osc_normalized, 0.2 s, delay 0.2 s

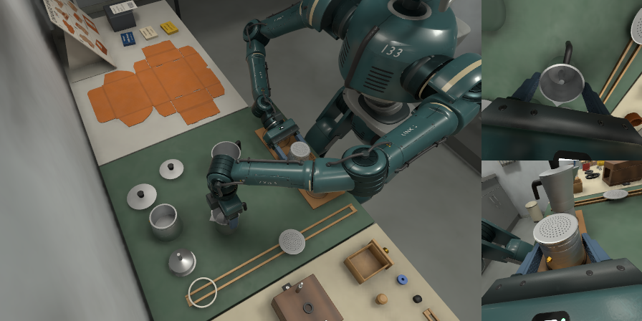R 283 4 821, -11 93 -34, 99 12 0, 75. L 590 80 858, 0 0 -100, 1 100 0, 80. Base. Camera 750 447 1674, -28 -50 -82, -87 49 0

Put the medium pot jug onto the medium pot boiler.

[0.002, -0.009, 0.000, 0.000, 0.000, 0.000, -0.16, 0.000, 0.000, 0.000, 0.000, 0.000, 0.000, -0.26, 0.000, 0.000, 0.000]
